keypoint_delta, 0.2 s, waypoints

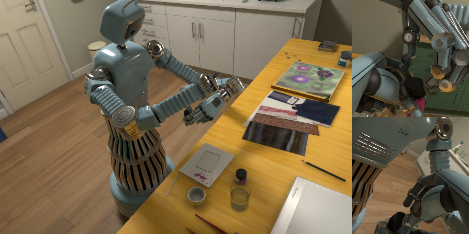R -13 641 894, 0 100 -1, -34 0 94, 43, tips 16 60 127, 25 120 127, 6 120 127, -11 121 122, -28 124 106. L -10 694 895, -71 65 28, 44 11 89, 38, tips 16 -61 128, 26 -115 128, 7 -116 127, -9 -65 58, -22 -62 51. Camera 819, -6 61 79, 99 10 0

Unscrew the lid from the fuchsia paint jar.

R500514499502501497499500506t500497501i500501500r500500500l500500500 L498499501495499486509503512t502476496i498517497m500516496r499501501l501501501
